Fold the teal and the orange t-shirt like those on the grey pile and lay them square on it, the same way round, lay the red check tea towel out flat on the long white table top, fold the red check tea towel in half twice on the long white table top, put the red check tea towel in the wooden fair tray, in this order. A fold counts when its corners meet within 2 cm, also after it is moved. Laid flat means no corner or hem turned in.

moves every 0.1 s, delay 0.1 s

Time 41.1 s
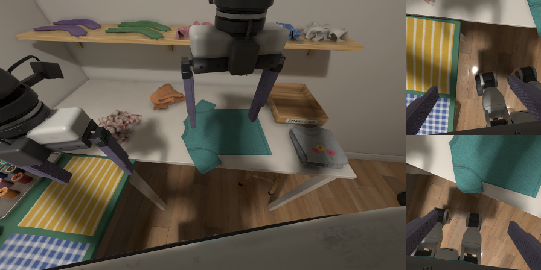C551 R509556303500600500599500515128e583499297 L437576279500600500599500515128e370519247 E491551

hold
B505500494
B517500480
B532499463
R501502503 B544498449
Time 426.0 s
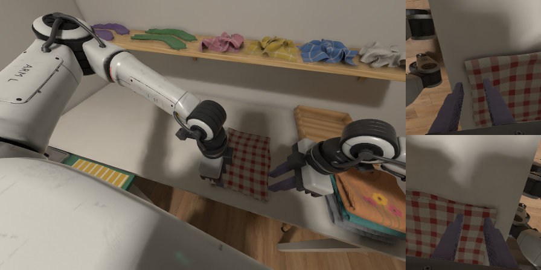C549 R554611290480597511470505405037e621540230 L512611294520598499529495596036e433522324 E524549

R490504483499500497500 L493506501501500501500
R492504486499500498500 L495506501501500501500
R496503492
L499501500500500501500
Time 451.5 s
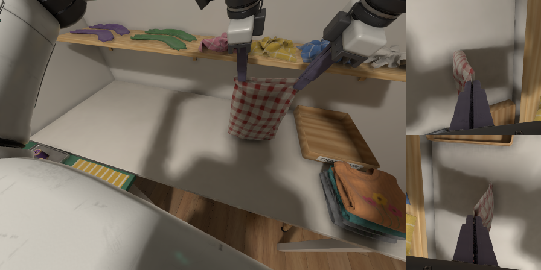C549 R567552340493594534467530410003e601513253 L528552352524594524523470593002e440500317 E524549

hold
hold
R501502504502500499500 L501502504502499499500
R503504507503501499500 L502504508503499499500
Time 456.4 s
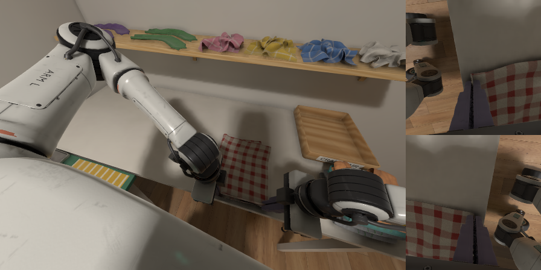C549 R547621275487598516469511406003e621544228 L508621287520598506527489596002e440525325 E524549

R500501498502501499525 L499501498502499499526e506499499
R498500494 L498499495
R497500492500500500519 L497499492500500500530
R497500490498500501500 L497499489499501501500
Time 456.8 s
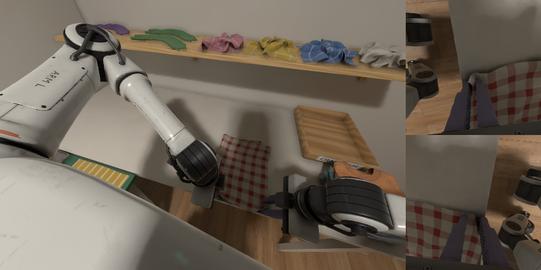C549 R547622274488597520469515406028e621545227 L508622286521597509526485595021e442525325 E524549

R497500487497499501500 L497500487497501501500
R496499487495499502500 L496500487495501502500
R496497489494499502500 L496498489494501502500
R498490494495499501500 L498490494495501501500
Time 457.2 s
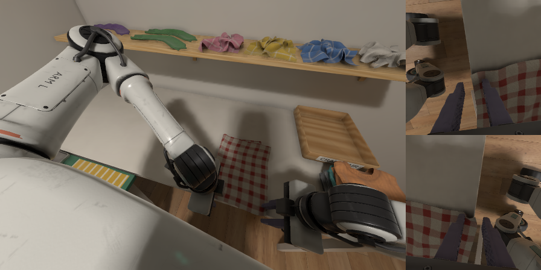C549 R546621269486598515469510405031e622545226 L506621281519598505528489596032e443526325 E524549

R500484498497499500500 L500483498497501501500
R502485502499498499500 L500486500498500500500
R504490505500496498500 L500492503
R505493507500494497500e499489506 L499495504
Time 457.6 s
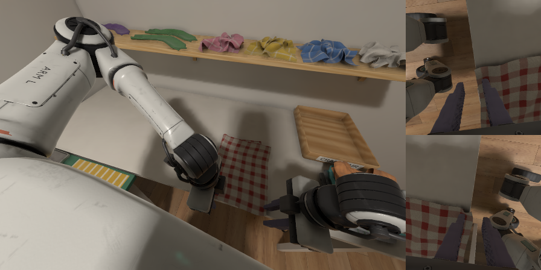C549 R545616268486598510471506404031e622542227 L506616279518598500528495596032e440523325 E524549

R506492508500494496503e498489507 L500495504e496493499
R507491509501493495500 L499495504
R508491510501492495500 L499494504499500499500
R508491511501492495500 L499494505
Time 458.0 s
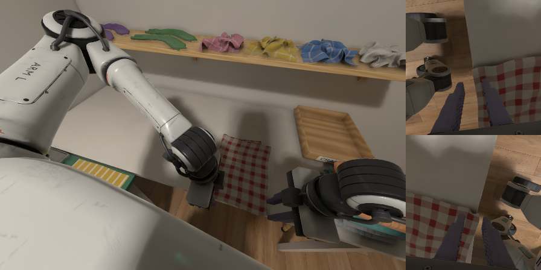C549 R548612271491599510481508402031e621538230 L506614281518598500528495596032e438520324 E524549

R508490513501491495500 L499493505
R509491514501491494500 L499493506
R509492515501491494500 L499494506499500500500
R510493517501490493500 L499495506499500499500
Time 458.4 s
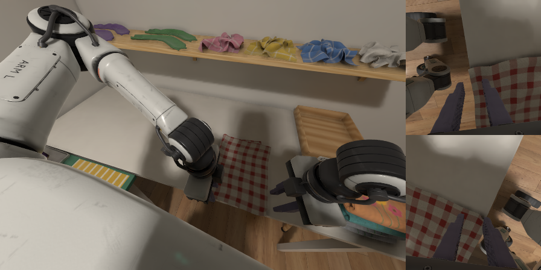C549 R552608276497599510494510401034e619534233 L505611283519598499528496596032e433519323 E524549

R510494518502489493500 L499495505499500499497
R509496519502488494500 L498495505
R509498520501488494500 L498495506
R509500521501486495500 L499496506499501499500
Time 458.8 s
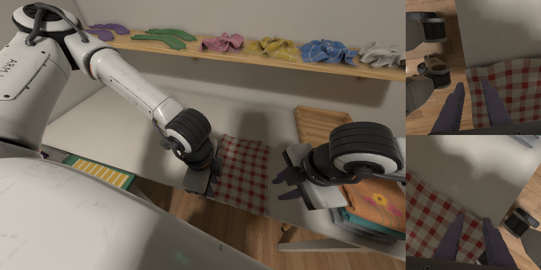C549 R556606284505599513512512401034e617532237 L505609286520598497528497596032e429518323 E524549

R509500522501483496500 L499497506
R509500523501482497500 L499497505
R509501524501483497500 L499496506
R509502525501483497500e496495505 L498497506499500500500
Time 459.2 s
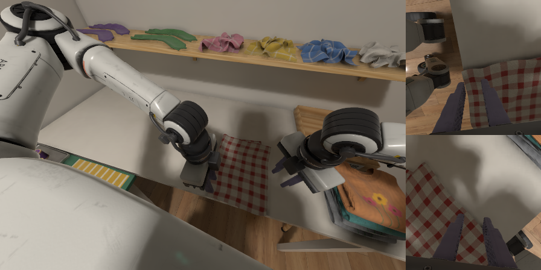C549 R560606294508599515536511407034e616531240 L504607288521598496529497596029e425518322 E524549

R509502526501483497500e495496507 L498497505e493498498
R508501527501483497500 L498497505
R508502526501483497500 L499498505500500499500
R508503526501484497500 L499499505499500499500
